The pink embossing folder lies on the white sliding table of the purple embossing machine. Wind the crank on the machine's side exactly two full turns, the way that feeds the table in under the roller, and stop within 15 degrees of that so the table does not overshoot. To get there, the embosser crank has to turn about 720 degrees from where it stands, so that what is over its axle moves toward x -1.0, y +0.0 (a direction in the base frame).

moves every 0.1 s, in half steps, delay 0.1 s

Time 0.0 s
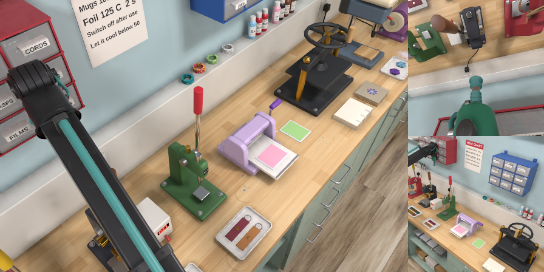C548 R419645376500600500430500428040e433606358

hold
R510500512501504504500
R528498532499512510500
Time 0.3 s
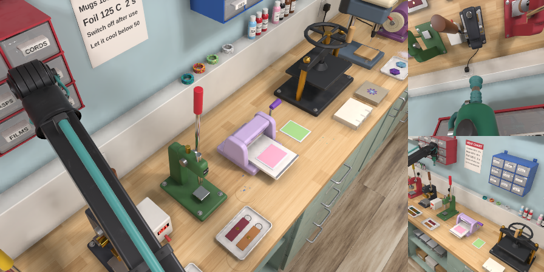C548 R419645376500600500430500428040e433606358

R548496555498520516500
R561494572495526522500
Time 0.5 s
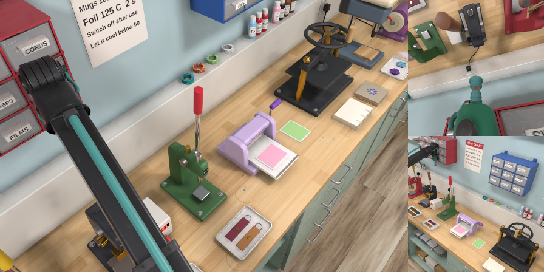C548 R423645381495600500426497432040e437606360

R570494581494528523500
R575494585491530523500
